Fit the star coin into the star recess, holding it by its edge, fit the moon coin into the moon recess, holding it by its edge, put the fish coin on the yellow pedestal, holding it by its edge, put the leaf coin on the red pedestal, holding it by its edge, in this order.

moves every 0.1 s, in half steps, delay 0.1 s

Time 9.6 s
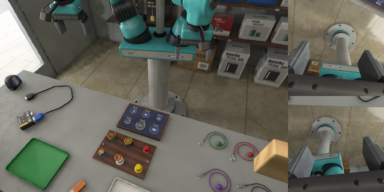C548 R429584414500600500402500519094 L541598383500600499402500518094

hold
L490504492
L477512481
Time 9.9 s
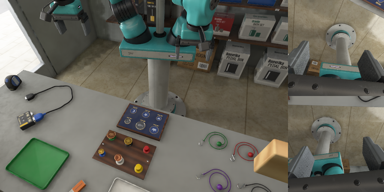C548 R429584414500600500402500519094 L541599383500600499402500518094

L459520467
L442528455500500500460
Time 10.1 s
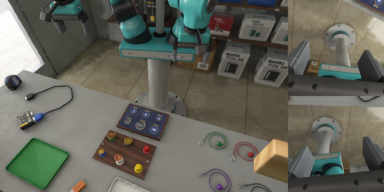C548 R429584414500600500402500519094 L537600380500600500402500518094

L430534446500500500460
L426538442500500500460
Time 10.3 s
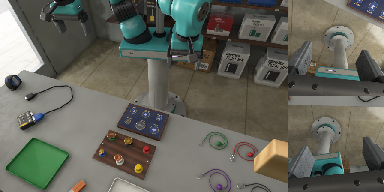C548 R429584414500600500402500519094 L530604374500600500402500518081

L424540440500500500468
L425542438
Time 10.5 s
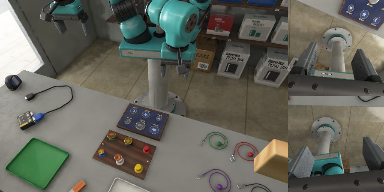C548 R429584414500600500402500519094 L522608368500600500402500518063

L424542440
L426544440
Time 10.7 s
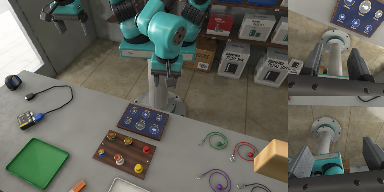C548 R429584414500600500402500519094 L514613361500600500402500518045

L426546440
L426550440
